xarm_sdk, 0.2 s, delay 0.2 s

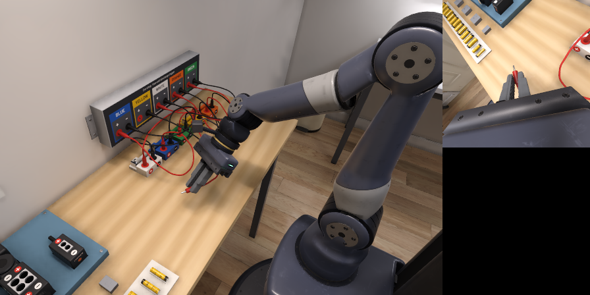R 413 104 89, 26 59 -77, 89 -45 -5, 10. Base. Camera 146 486 625, 35 -67 -66, -86 -51 7
arm.set_servo_cartesian([412.9, 104.0, 89.4, -176.3, -39.8, 60.7])
arm.set_gripper_position(80)
base.move(0.0, 0.0, 0.0)

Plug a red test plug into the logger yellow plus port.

arm.set_servo_cartesian([457.7, 47.6, 142.5, -173.8, -39.6, 42.0])
arm.set_gripper_position(3)
base.move(0.3, 0.0, 0.0)
